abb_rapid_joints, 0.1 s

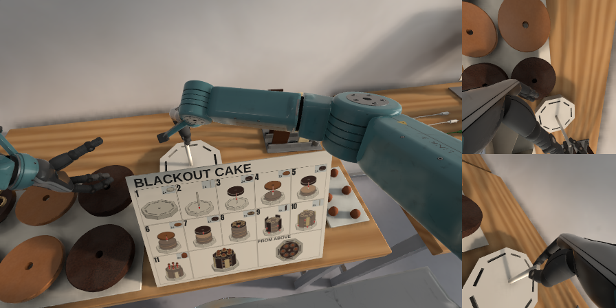R joints 72 8 -86 74 40 -61 55, 552 38 1005, 1 0 -100, 94 34 0, 0, tips 16 36 124, 16 57 125, 6 45 63. L joints 46 68 -60 112 82 -47 160, 471 232 1050, 55 -79 -27, 16 -22 96, 96, tips 15 12 123, 21 -106 124, 4 -106 125. Torso joints 436. Base. Head -10 52. Camera 106 -13 1486, 61 -11 -79, -18 -98 0
T_ROB_R: MoveAbsJ [71.9,7.9,-85.6,73.9,40.0,-61.4,54.7], vmax, fine, tool0;
T_ROB_R: g_MoveTo 0.4;
T_ROB_R: Set_thumb [15.5,35.8,124.2];
T_ROB_R: Set_index [16.2,57.4,125.5];
T_ROB_R: Set_middle [6.4,44.9,62.7];
T_ROB_L: MoveAbsJ [46.1,68.0,-59.8,111.6,82.0,-47.5,160.0], vmax, fine, tool0;
T_ROB_L: g_MoveTo 96.0;
T_ROB_L: Set_thumb [15.2,12.0,123.1];
T_ROB_L: Set_index [21.2,-105.7,124.2];
T_ROB_L: Set_middle [4.1,-106.2,125.3];
Set_torso [435.9];
Set_base [0.0,0.0,0.0];
Set_head [-10.1,52.1];

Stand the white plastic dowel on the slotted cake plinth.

T_ROB_R: MoveAbsJ [71.3,7.8,-85.7,73.4,39.5,-60.7,54.7], vmax, fine, tool0;
T_ROB_R: g_MoveTo 0.0;
T_ROB_R: Set_thumb [17.2,47.5,120.4];
T_ROB_R: Set_index [17.9,46.0,121.5];
T_ROB_R: Set_middle [6.4,44.9,62.5];
Set_base [-0.1,0.2,0.0];
